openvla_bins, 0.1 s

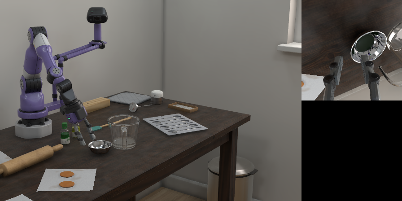R -227 137 1798, 35 90 27, 71 -44 55, 32. Camera 673, 1 -96 -26

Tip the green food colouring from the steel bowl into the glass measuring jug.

131 134 130 128 128 128 101
